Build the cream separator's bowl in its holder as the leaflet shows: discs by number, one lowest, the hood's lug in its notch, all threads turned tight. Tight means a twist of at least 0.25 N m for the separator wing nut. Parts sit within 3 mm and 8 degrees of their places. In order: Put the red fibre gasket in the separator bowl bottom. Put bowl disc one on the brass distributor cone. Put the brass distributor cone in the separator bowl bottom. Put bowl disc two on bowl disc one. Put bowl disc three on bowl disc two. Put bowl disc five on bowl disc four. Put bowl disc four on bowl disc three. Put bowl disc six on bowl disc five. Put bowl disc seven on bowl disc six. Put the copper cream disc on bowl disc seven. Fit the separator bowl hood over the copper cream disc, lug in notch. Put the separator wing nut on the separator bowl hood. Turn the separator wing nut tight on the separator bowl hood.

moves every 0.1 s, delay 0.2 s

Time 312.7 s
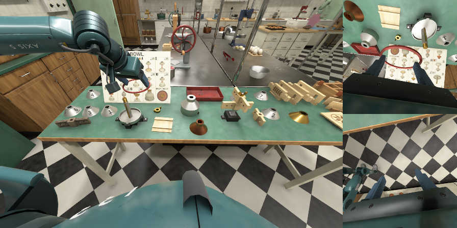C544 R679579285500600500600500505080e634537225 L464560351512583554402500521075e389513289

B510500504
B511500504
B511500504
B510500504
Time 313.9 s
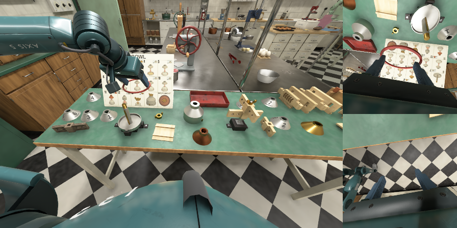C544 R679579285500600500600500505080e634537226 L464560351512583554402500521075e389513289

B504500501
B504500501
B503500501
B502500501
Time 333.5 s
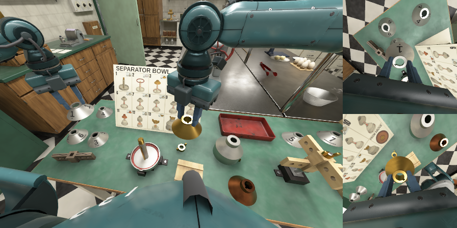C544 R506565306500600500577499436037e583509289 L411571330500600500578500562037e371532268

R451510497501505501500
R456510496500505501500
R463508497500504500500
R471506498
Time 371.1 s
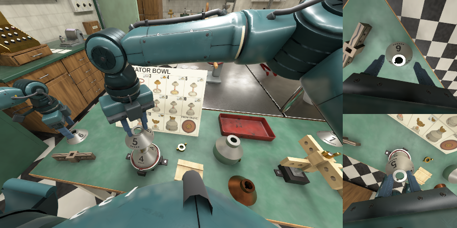C544 R472572302500600500584500554037e548512295 L383610331500600500450500587079e367541259

R500506500 L501506499500500500460
R500513500 L502512498500500500460
R500519500 L501510499500500500460
R500522499 L500504500500500500460
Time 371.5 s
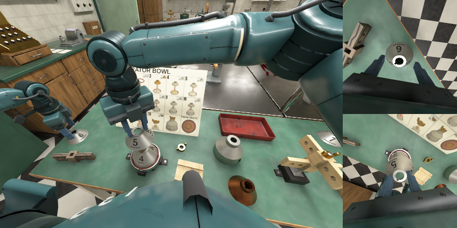C544 R472575303500600500584500554037e548513296 L383612331500600500450500587069e368541259

R500521499500499500500 L500501500500500500460
R500518500e497506502 L500500500500500500460
R500516500e497504501 L500501499500500500490
R499517500 L499504499500500500490
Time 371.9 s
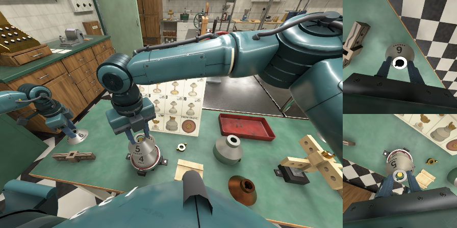C544 R472583302500600500584500555037e547517297 L384613331500600500450500587039e367541259

R500518500 L499504499500500500490
R500518500 L499503499500500500490
R500518500 L499498499
R500517500 L499490499
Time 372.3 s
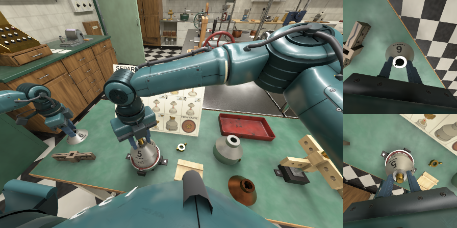C544 R472591302500600500584500555037e546519298 L384613331500600500450500587037e367541259

R500512500 L500477500
R500506500 L501467500
L500460500
L499455500
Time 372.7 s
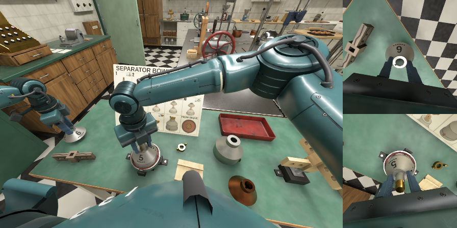C544 R472597302500600500584500555037e546523299 L384606330500600501450499587037e367541257

R500500500 L500454500
L500457500
L500462500
L500468500
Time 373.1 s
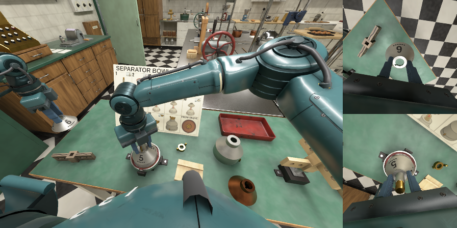C544 R472597302500600500584500555037e546524299 L384586330500600501450500587037e367540257

L500476500
L500482500
L500488500
L500493500
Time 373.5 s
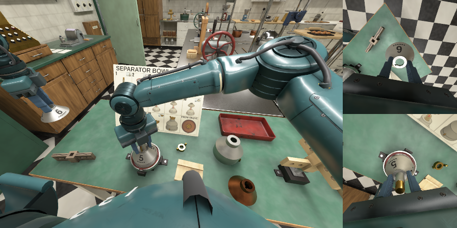C544 R472597302500600500584500555037e546524299 L384574330500600500450500586037e368538259

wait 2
L500500500
hold
R500500500500500500540
R500499500500500500540
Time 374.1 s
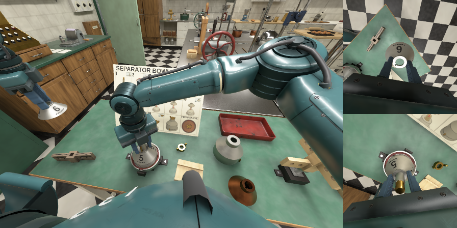C544 R472597302500600500584500555037e546524299 L384571330500600500450500586037e368538260

R500499500500500500540
R500498500
R500497500
R500492500
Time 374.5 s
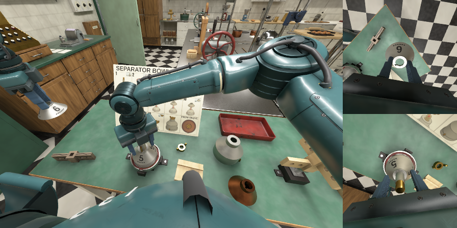C544 R472597302500600500584500555062e546523299 L384571331500600500450500586037e368538260

R500485500
R500475500
R500469500
R500471500
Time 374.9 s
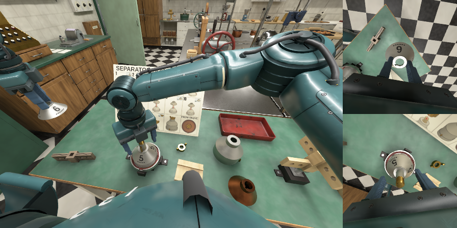C544 R472592302500600500584500555079e546522298 L384571330500600500450500586037e368538260

R500477500
R500485500
R500492501
R500497501
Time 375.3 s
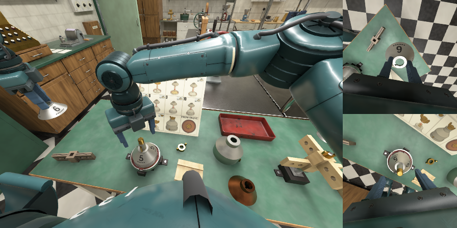C544 R472580302500600500584500555079e547517297 L384571330500600500450500586037e368538260

R500499500
hold
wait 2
B500497500
B499492500
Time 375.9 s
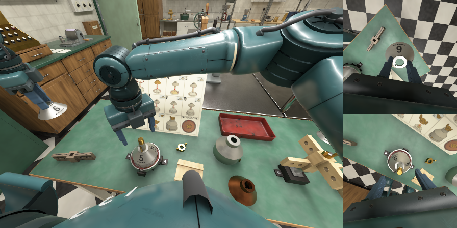C544 R472579302500600500584500555079e548516297 L384571330500600500450500586037e368538260

B498486500
B497481500
B497477500
R500500500 B497473500
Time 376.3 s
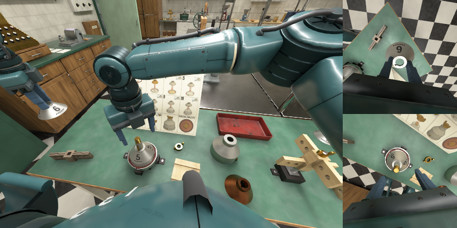C544 R472579302500600500584500555079e547516297 L384571330500600500450500586037e367538260

B496470499
B496467499
B495465500
B495464500
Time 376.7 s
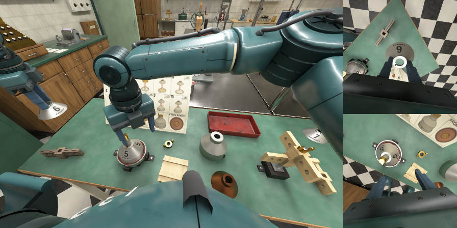C544 R472579302500600500584500555079e546516297 L384571330500600500450500586037e366538260

B495465500
B496465500
B496467500
B496469499
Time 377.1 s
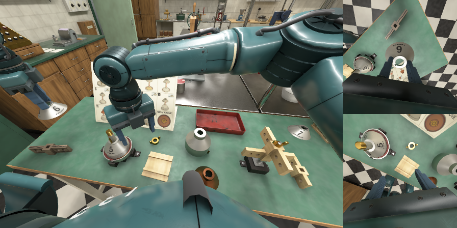C544 R472579302500600500584500555079e546516297 L384571331500600500450500586037e366538260

B496472499
B497476500
B497480500
B498485500
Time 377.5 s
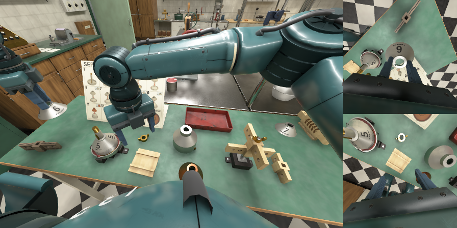C544 R472579302500600500584500555079e547516297 L384571331500600500450500586037e368538260

B499490500
hold
hold
hold
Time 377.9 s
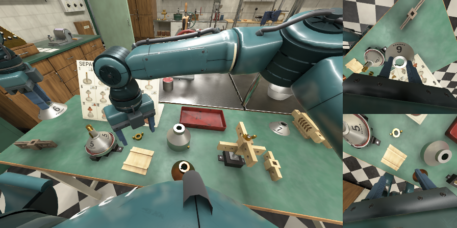C544 R472579302500600500584500555079e547516297 L384571331500600500450500586037e367538260

hold
hold
hold
hold
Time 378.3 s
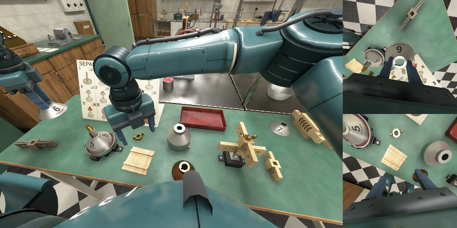C544 R472579302500600500584500555079e547516297 L384571330500600500450500586037e368538260

R506500504 L505500498500514500500
R515501509 L513500496500528500500
R526502515 L522501493500533501500
R535502520 L530502490500534501500
R543502524 L536502487500534500500
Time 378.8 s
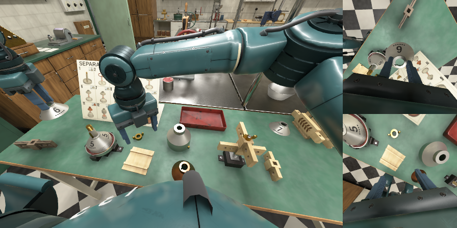C544 R475579304500600500584500555079e551516297 L386571330501600500469500595037e368538260

R547502525e541502497 L539502486500534500500
R549503526e540503495 L540502487500535500500
R549502525e538504493 L539502487500535500500
R549503525e537505491 L535502488500534500500
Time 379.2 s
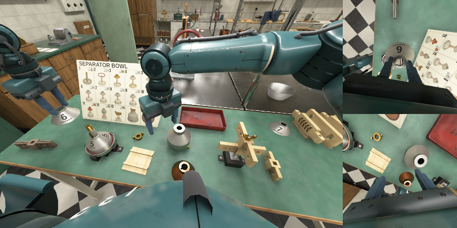C544 R496580316500600500584500555079e571518296 L403572324499600500527500596037e368537261

R549502524e534505490 L529502490500533499500
R549502523e532505489 L523501492499528499500
R550503523e530506488 L517501494500522500500
R551503522e528505487 L511501496500512500500
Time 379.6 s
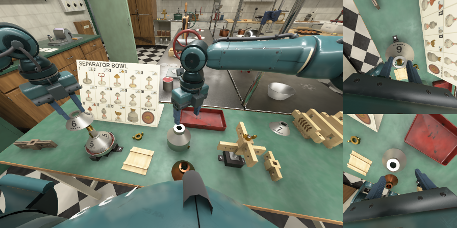C544 R515581326500600500584500555079e583520293 L416573320500600500567500574037e369536264

R551502520 L506500498
R551502519 L503500499500500500500
R552503518 L501500500
R553503517
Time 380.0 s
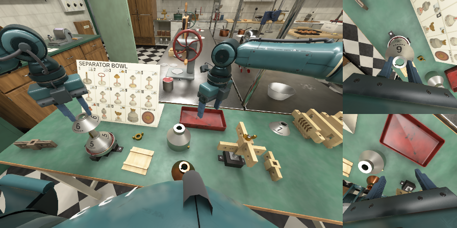C544 R537582336500600500584500555079e596522288 L422573318500600500581500559037e370535266

R552502515e517505488
R552502513e515502488
R553502511500500500500e515503487
R554502508e514504488
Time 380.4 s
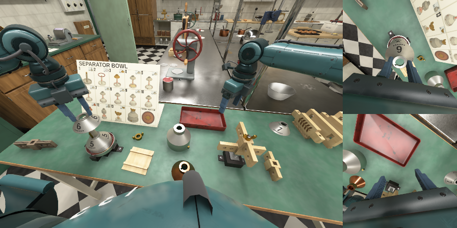C544 R560583343500600500584500555079e605526282 L422573318500600500581500559037e370535266

R555503506
R555503503
R555502500
R555502499
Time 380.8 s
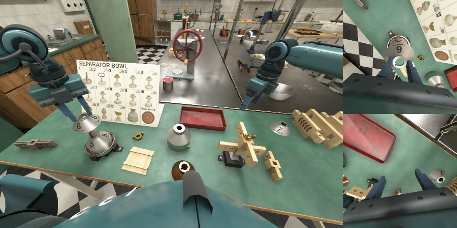C544 R584584347499600500584501555079e612528277 L422573318500600500581500559037e370535266

R555503498e507501493
R554506498
R553509499
R549519499
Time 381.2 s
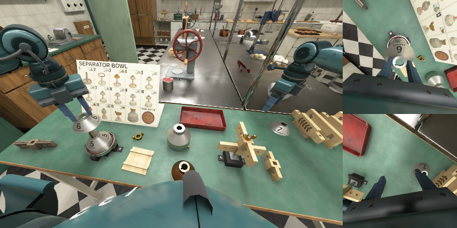C544 R609585347499600500584501555079e616530272 L422573318500600500581500559037e370535266

R543527499
R531533499
R519535500
R510531500
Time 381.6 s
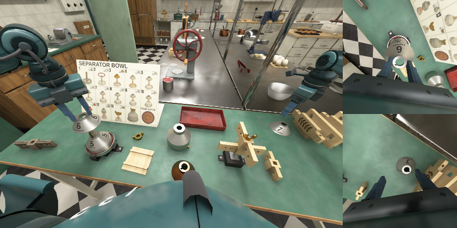C544 R630593347499600500584501555079e616535273 L422573318500600500581500559037e370535266

R504525500
R502516500
R500509500
R500503501
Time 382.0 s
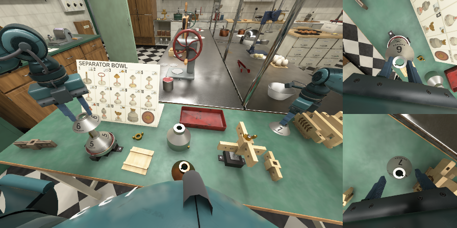C544 R636606346499600500584500555079e615542275 L422573318500600500581500559037e370535266

hold
R500500500
hold
hold
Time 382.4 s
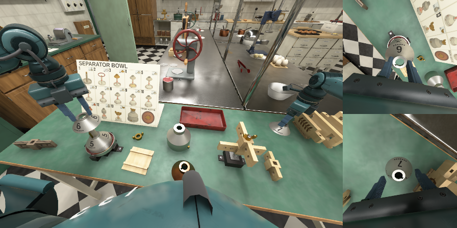C544 R636609347500600500584500555079e614543275 L422573318500600500581500559037e370535266

R499507498500500500460 L499507498
R498512495500500500460e504500497 L498515496500501500500
R499509496500500500460 L499520496
R500502499500500500460 L500523498
R499501500500500500460 L500523499
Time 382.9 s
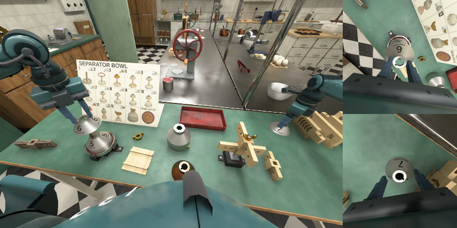C544 R636612345500600500584500555068e615544274 L422576317500600500581500558037e369536265

R499500500500500500460 L500520500
R500502499499500500490 L500518500
R501503500499500500490 L500518501
R501503500500500500490 L500519501
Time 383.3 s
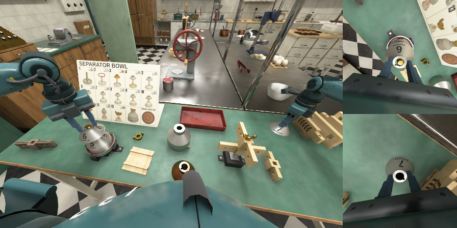C544 R636612345500600501584500555037e616543274 L422586317500600500581500558037e369538264

R501502500500500500490 L500520500
R501497499 L500514499
R500490499 L500508500
R500478500
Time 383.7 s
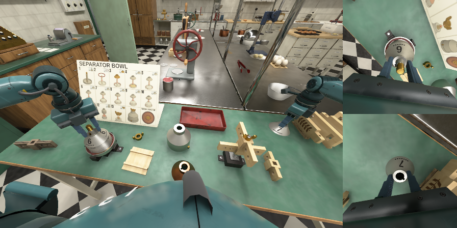C544 R636612345500600500584500555037e615543274 L422595317500600500582500558037e369539263

R500468501 L499501500
R500460500
R500455500
R499455500
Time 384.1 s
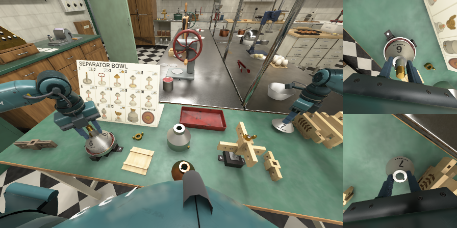C544 R636603345500600500584500555037e616540273 L422597317500600500582500558037e369540263

R499458501
R500464500e495482503
R500469500
R499475500
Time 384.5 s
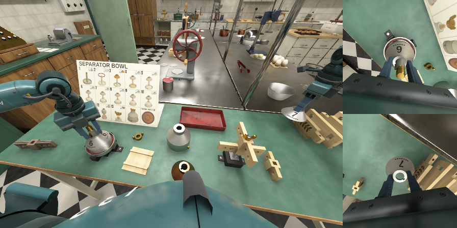C544 R636584345500600500584500555037e616532272 L422597317500600500582500558037e369540263

R499481501
R500488500
R500494500
R500497500
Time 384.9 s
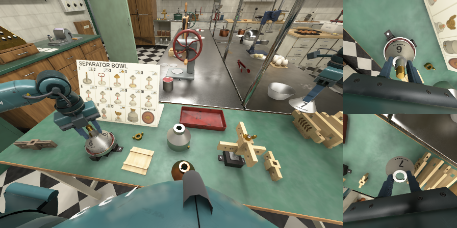C544 R636572345500600500584500555037e614526274 L422597317500600500582500558037e369540263

hold
hold
hold
hold
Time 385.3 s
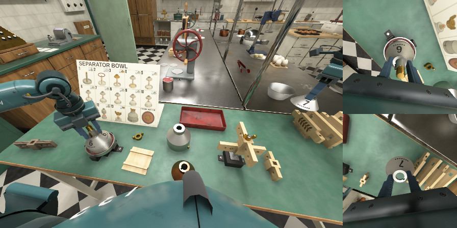C544 R636571345500600500584500555037e613526274 L422597317500600500582500558037e369540263

hold
R499500500
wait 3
R493500500500506500500 L499500500500500500540
R485500500500511500500 L499499500500500500540
R474499500500514500500 L499498500500500500540
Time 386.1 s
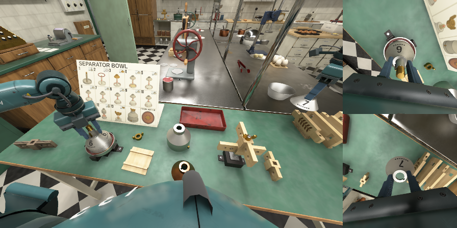C544 R636571345500600500584500555037e614526274 L422597317500600500582500558037e369540263

R465499500500516500500 L500497500500500500533
R459500500500517500500e503494495 L501492499
R456500500500518500500 L503485499
R455499500500519500500 L510475497
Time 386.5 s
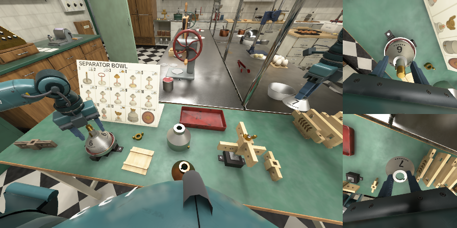C544 R625571345500600500593500537037e616525271 L421596317500600500581500558064e369540263

R455500500500520501500 L520469494
R455500500500520501500 L533473489e510486522
R454500500500519501500 L544482485e514484530
R454500501500519500500 L549492484e517484534
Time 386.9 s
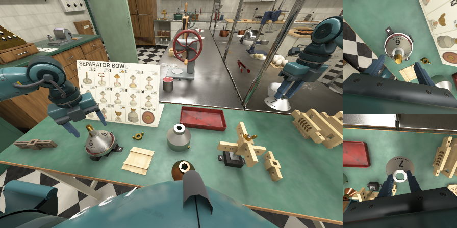C544 R605571345501600500600499509037e616523271 L426586316500600500581500558079e370538266

R455500501500519500500 L551500484499500500500e523484539
R455499500500519500500 L551503483
R456499500500519501500e485492513 L552505483
R456500500500519501500e483491513 L552505483
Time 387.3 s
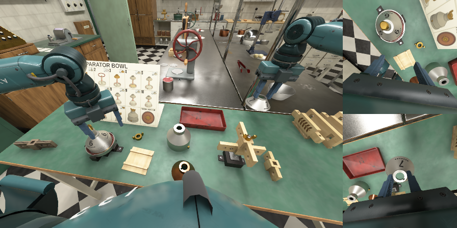C544 R585571345501600500598499480037e612522275 L447581309499600500581500558079e378530281

R456500501500519500500 L551505484499500499500
R460500500500519500500 L552505484
R465499500500519500500 L552505484e554489532
R472500500500518500500 L553507484
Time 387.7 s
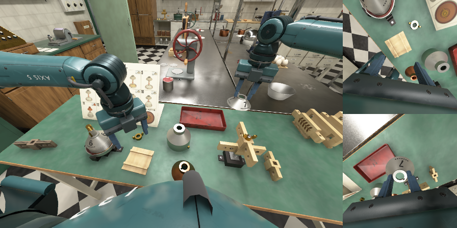C544 R565571345500600500588500453037e604518281 L470583302499600500581501558079e395525299

R479500500501516500500 L551510485
R487500501501511500500 L548517485
R493499500500506500500 L543524487499500499500
R497499500 L533530490
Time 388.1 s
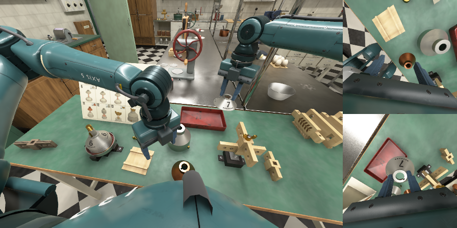C544 R552571345501600500571500429037e597517285 L495587295499600500581500558079e426522314

L522532494
L512529497
L506523499
L502516499
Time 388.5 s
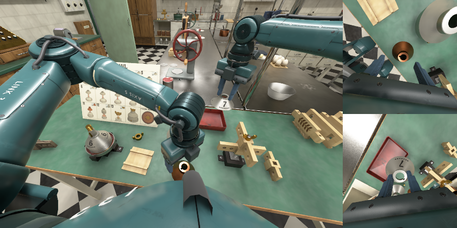C544 R550570345500600500568500427037e597516285 L507598291499600500581501558079e438528317

L501509500
L500504500
hold
hold
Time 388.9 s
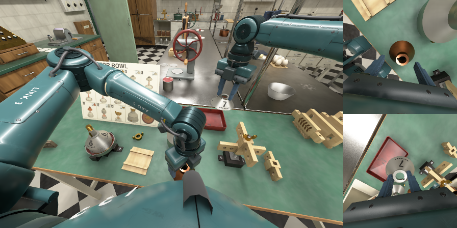C544 R550570345500600500568500427037e597517285 L509606291500600500581500558079e441532318

hold
L502509503500500500460e504502500
L504517505500500500460
R500501500 L503514503500500500460
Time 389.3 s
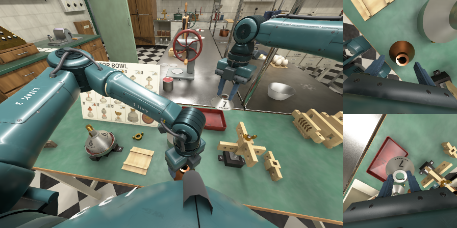C544 R551571345500600500568500427037e597517285 L509607291500600500581500558079e441533318

L501507501500500500460
L500503500500500500460
L500501500500500500460
L500500500500500500460
